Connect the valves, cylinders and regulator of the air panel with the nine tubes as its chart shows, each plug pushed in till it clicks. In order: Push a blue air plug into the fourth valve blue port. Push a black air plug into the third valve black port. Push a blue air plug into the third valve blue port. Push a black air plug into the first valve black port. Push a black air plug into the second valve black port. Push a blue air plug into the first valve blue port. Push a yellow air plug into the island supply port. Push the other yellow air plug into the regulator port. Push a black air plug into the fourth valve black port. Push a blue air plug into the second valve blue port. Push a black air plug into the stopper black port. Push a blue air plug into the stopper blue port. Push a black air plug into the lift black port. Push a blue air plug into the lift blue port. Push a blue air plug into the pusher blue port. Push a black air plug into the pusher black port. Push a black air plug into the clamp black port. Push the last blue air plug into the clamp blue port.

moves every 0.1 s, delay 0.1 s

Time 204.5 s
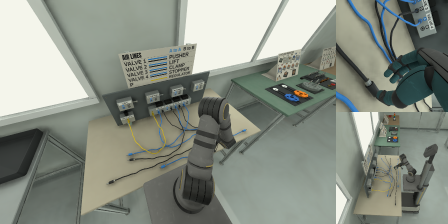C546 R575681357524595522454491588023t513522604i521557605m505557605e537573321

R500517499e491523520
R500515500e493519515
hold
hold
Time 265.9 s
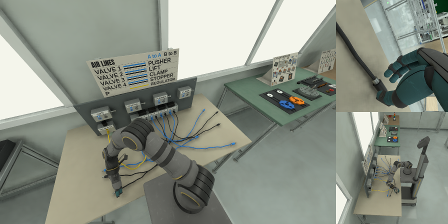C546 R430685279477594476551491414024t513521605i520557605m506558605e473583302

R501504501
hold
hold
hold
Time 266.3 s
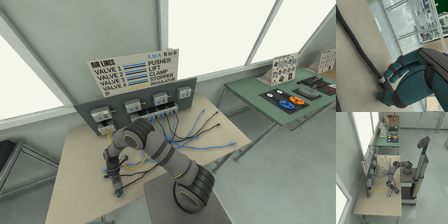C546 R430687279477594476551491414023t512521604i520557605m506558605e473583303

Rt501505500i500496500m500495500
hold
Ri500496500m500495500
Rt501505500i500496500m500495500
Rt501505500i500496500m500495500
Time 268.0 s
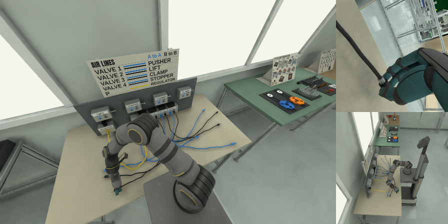C546 R430678281475595479546493412009t512528604i520550605m505549605e480577305

R510461532506521503500
R511462536506523503500
R511463538506524503500t502518493i499491497m500492496
R511463538507525504500t502520492i498490496m500490496
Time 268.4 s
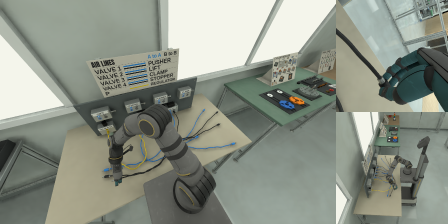C546 R433666291468594491525500403009t512528604i520550605m505549605e491566304

R511463538507525504500t502522491i498489496m499489495
R511463538507525504500
R511464539507525504500i498490496
R511466540507525503500t503522491
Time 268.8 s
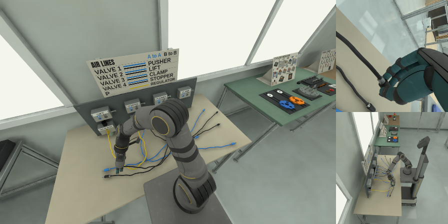C546 R435655303464593508499508400008t512528604i520550605m505549605e502557298

R511468541507525503500
R511471543507525503500t502520492i499491496m500491495
R512474545507526504500t502518493i499492497m500492496
R512476547507526504500t502515495i499493498m500493497
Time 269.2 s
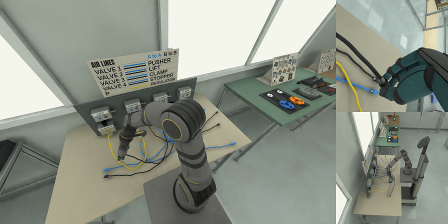C546 R439646316465591524473514405009t512528604i520550605m505549605e509552291

R512477547507526504500
R512477547507525504500
R511477547507525504500i499492497
R511477548507525504500
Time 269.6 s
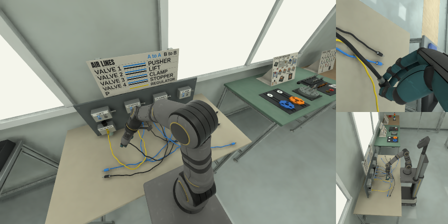C546 R442639331470587539448519417009t512528604i520551605m505550605e513550287

R511477548508525504500
R512478548508525504500
R512479548508525504500
R511482549507525504500
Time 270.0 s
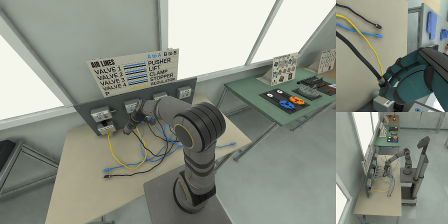C546 R446632346479582553427522435009t512528604i520550605m506549605e515550285

R511485551507526504500
R511489550506525503500
R510492549505523502500t501516494
R506497544500519500500t501518493i499492497m499491496
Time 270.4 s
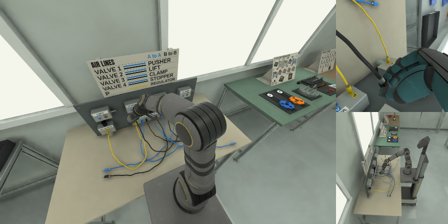C546 R450628363493578562411523460009t512528604i520550605m506549605e515550287

R501502538493513497500t502520492i499491497
R497507532486508494500t502522491i498490496m499489495
R495511527482504491500t502520492m500490495
R494512522482502491500t502522491m500489495
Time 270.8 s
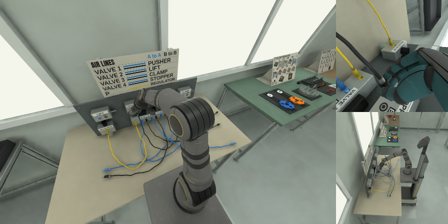C546 R450630371501584554409523466008t511529604i519550605m505549605e510554296

R495511517485501493500
R497508511489500495500
Ri499490496
Rt502516495i499493498m498492497
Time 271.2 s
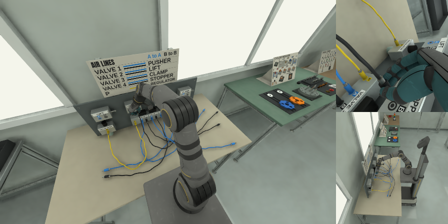C546 R449633375508591541410524463008t511528604i519550605m506549605e506559304

hold
hold
Rt502515494
hold
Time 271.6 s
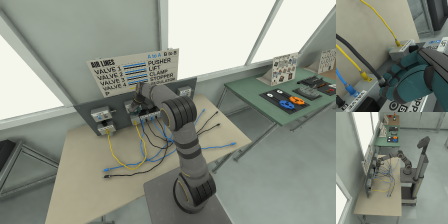C546 R449633375508591541411524463009t512528605i519551605m505549606e506560305

hold
hold
hold
hold
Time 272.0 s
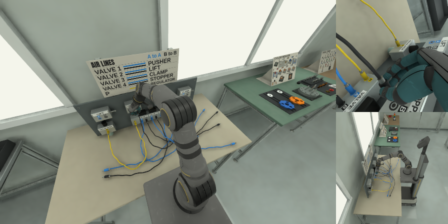C546 R449633375508591541411524463009t512528604i519551605m505549605e506560305

hold
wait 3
R500500502498500499500
R500501504497499499500t500515495i499492497
R499503508494498498500
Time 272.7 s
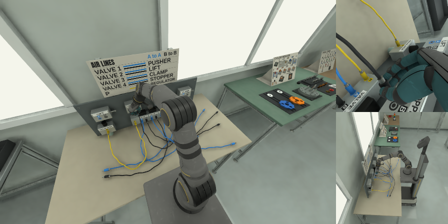C546 R448633375508591540411524462009t512528604i519551605m505549605e505560305

R498505510493497497500
R498504511
R497503511496499498500
R497501510
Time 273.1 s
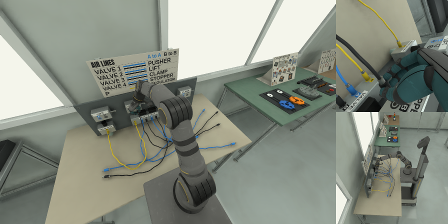C546 R448635378510593535412524459009t511528604i519550605m505549605e503564310

R497500509
R498500508
R498499506
hold
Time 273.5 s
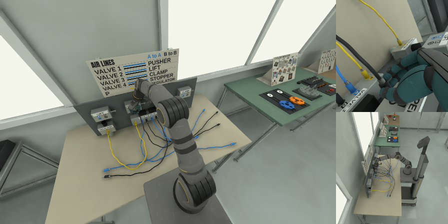C546 R447635380510594533412524458009t511528604i519550605m505549605e502567312

hold
Rt501518494i499492497m500492496
Rt501520492i499491496m500491495
Rt502522491i499489496m500490495
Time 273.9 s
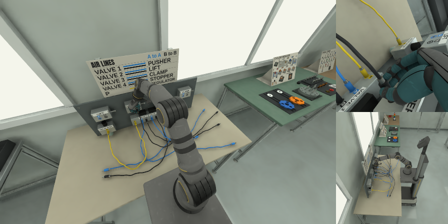C546 R447635381510594533412524458009t512528604i520550605m505549605e502567313

hold
R500500502t502525489i498488495m499489494
R499500504500498500500t502528487i497486494m499487493
R499500508t502529486
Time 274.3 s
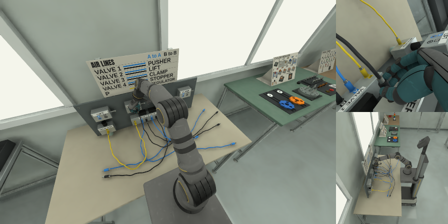C546 R447635381510594534412524458008t512528604i520550605m505549605e501567313

R498500511500497500500
R497500513500497501500
R497500513500496501500
R497500515
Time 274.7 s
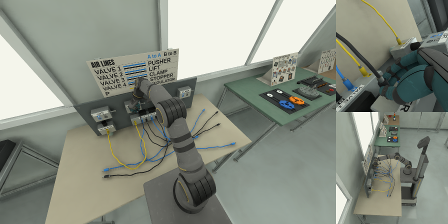C546 R446635384509594533414524455008t514529604i521550605m507549605e500570316

R498501514501498500500
R499501510
R500500504501501500500t502528486
R500501500501503500500
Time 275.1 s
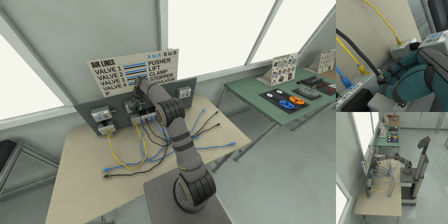C546 R445635385508594534415524454008t516530604i521551605m507549605e500572318

R500501499501504500500
hold
hold
hold
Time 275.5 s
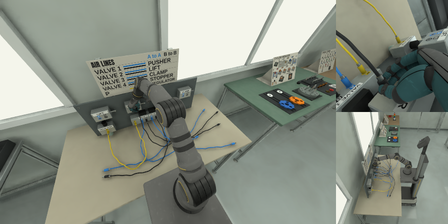C546 R445635384509594534413524457008t515530604i521551605m507549605e500570315

hold
Rt501522491i498489496m498489495
Rt500508498i499496499m499496499
Rt500499500i500501500m500501500
Rt500499500
Rt500499500i500502500m501502500
Rt500499500i500502500m500503500
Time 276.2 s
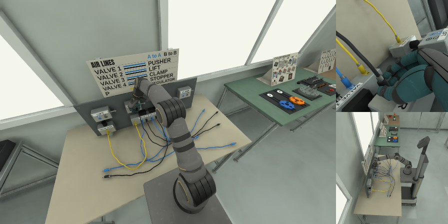C546 R445635384509594534413525457013t515527605i521553605m507551605e500570315

Rt499495500i500506500m500507500
Rt498494500i500504500
Ri499502500m499504500
Rt498498500
R501499500
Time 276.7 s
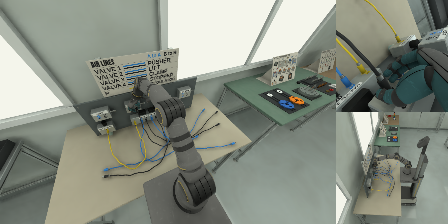C546 R445635384510594534413525457023t513521605i520557605m506557605e501570315

R501496498
R501492496
R502485489
R503478481499499500500
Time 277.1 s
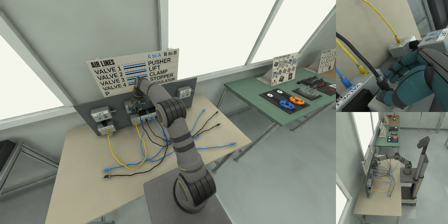C546 R446632382509594534413525457023t513521605i520557605m506557605e501569314

R503471472499497501500
R501467463498493501500
R492471455497488502500
R482477448495482503500
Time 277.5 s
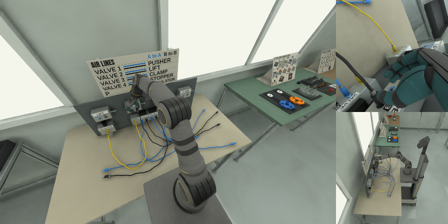C546 R446624373507594534415523452023t513521605i520557605m506557605e504562307

R471487442494478503500
R464493437494476504500e493493485
R460497434494475504500
R459498433494474504500
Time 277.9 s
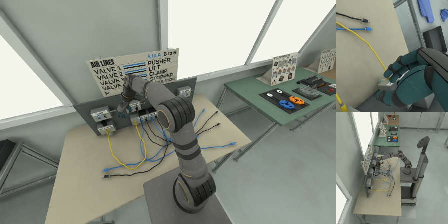C546 R435621355496596528428517432023t513521605i520557605m506557605e503559302

R458499432494474504500
R459500433493474504500
R460504435493474504500
R462511439493474504500
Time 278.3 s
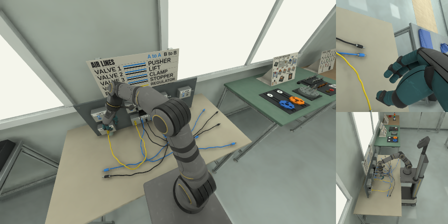C546 R422621334485597520449510415023t513521605i520557605m506557605e499559300

R468527449494474504500
R474544458494475504500
R480559468494475505500
R483568472493475505500
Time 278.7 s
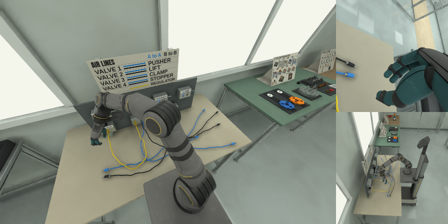C546 R413632320478597509473502404023t513521605i520557605m506557605e492565303

R485573476493474505500
R485575477494474505500
R485576477494475504500
R486575477494476504500
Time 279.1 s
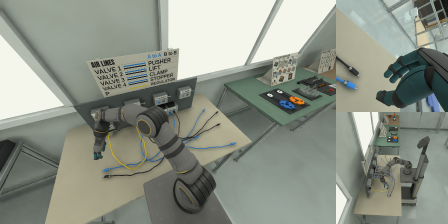C546 R407654312473596495500495400023t513521605i520557605m506557605e483579310

R488571480495479504500
R491564484496483503500e474556500
R495550490498489502500e482542497
R498535495e489528497
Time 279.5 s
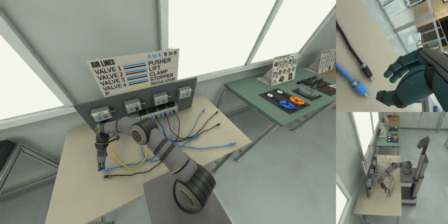C546 R404676306472595484521490403023t513521605i520557605m506557605e474597312

R500520498500498501500e493515498
hold
hold
hold
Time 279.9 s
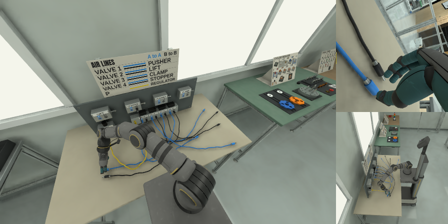C546 R404680305472595484522490403023t513521605i520557605m506557605e472601311

hold
R502503501500499500500
R503507501
R503513501500498501500
R503517501500498501500
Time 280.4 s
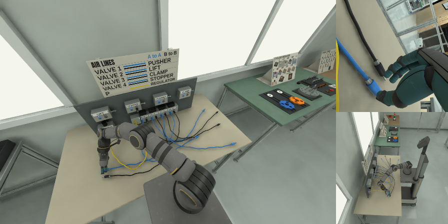C546 R404682305472595484523490403023t513521605i520557605m506557605e472602311

R502517501
R501514501
R501509501
hold
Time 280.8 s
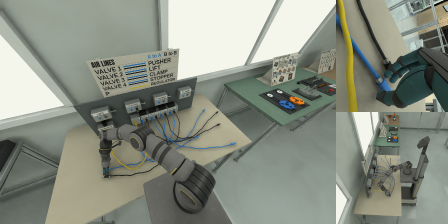C546 R404686306471594483525490404023t513521605i520557605m506557605e471606311

hold
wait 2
Rt500506500i500495500m500495500
hold
Ri500494500m500495500
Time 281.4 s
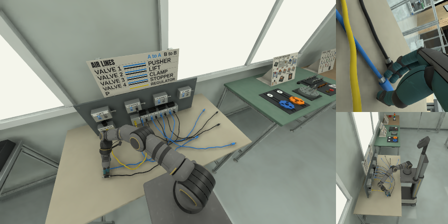C546 R404687306471594484525491404016t512525605i520554606m506554605e471606311

Rt501505500i500494500m500495500
Rt501505500i500494500m500495500
R501500500t501500500i500499500m500495500
Rt501506498i499496498m500498499
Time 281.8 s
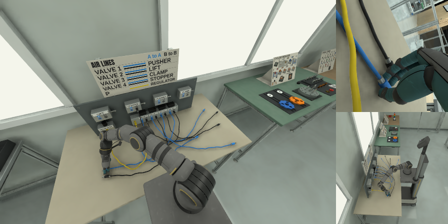C546 R404687306471594483525490404011t512526605i520550606m506550606e471606311

Rt502515495i499492497m499495497
Rt503524491i498488496m499492495
Rt503524490i498488495m499490495
R501498501t503524490i497487495
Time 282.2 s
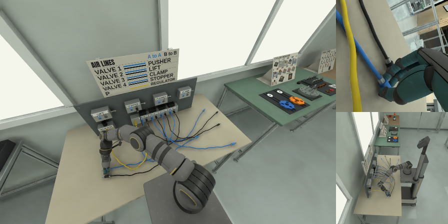C546 R404687305471594483525491404009t512528604i520549606m505549605e471606311

R501493501
R503485499
R506475495500499501500t502517494i499490496m500493497
R514469486500498502500t502516494
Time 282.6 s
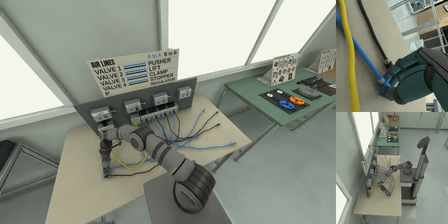C546 R405685305471594483525491404008t512528604i519550606m505549605e472603312

R526469474500496504500
R537472462499494506500i498491497
R546475455499493507500t503519493i498490497
R546475461500496507500t503522492i498489496m499491496
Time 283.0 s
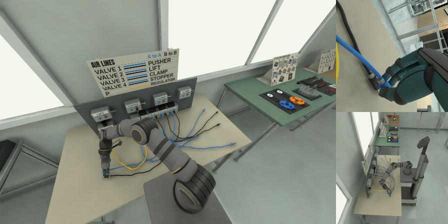C546 R411676298468593482529492405009t512528604i520549606m506549605e479586312

R542472476501502507500t504524490i498488495m499490495
R533468498501509507500
R525465518502516507500i497488495
R519463532502521507500e541463490
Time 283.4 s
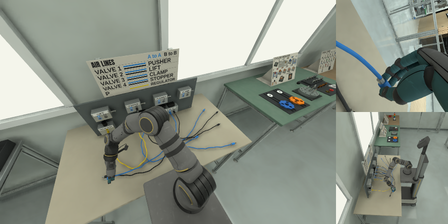C546 R423667291460590484527495404008t512528604i521549605m506549605e491572311

R516461539502524507500
R514461542502526507500
R513461542502526507500
R513462542503526506500
